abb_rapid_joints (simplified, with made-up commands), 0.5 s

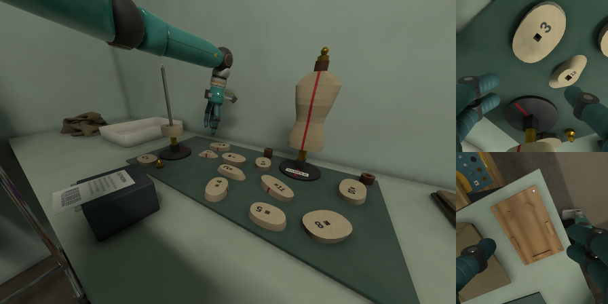R joints 109 105 -82 114 -69 95 38, 363 -398 1091, 0 0 -100, -100 8 0, 72, tips 0 -46 146, 12 44 146, -12 44 146. L joints 73 76 -66 55 -91 92 -114, 480 576 904, -18 10 -98, -34 -94 -4, 66, tips 0 42 146, 12 -41 146, -12 -41 146. Torso joints 469. Base. Head 52 24. Camera 165 72 1054, 57 72 -40, 78 -62 0
T_ROB_R: MoveAbsJ [109.2,105.1,-82.4,114.3,-68.8,95.1,38.0], v10, fine, tool0;
T_ROB_R: g_MoveTo 72.4;
T_ROB_R: Set_thumb [0.0,-45.8,145.6];
T_ROB_R: Set_index [11.5,43.7,146.5];
T_ROB_R: Set_middle [-11.5,43.7,146.5];
T_ROB_L: MoveAbsJ [72.7,75.6,-65.7,55.3,-91.4,92.2,-113.8], v10, fine, tool0;
T_ROB_L: g_MoveTo 65.8;
T_ROB_L: Set_thumb [0.0,42.1,145.8];
T_ROB_L: Set_index [11.5,-40.7,146.4];
T_ROB_L: Set_middle [-11.5,-41.0,146.2];
Set_torso [469.4];
Set_base [0.0,0.0,0.0];
Set_head [51.6,23.8];

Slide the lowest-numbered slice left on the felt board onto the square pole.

T_ROB_R: g_MoveTo 72.7;
T_ROB_R: Set_index [11.5,44.1,146.5];
T_ROB_R: Set_middle [-11.5,44.1,146.5];
T_ROB_L: MoveAbsJ [72.6,69.9,-66.8,54.4,-95.3,85.7,-140.4], v150, fine, tool0;
T_ROB_L: Set_thumb [0.0,42.4,145.8];
T_ROB_L: Set_index [11.5,-41.2,146.1];
T_ROB_L: Set_middle [-11.5,-41.2,145.9];
Set_base [0.0,-0.1,0.0];
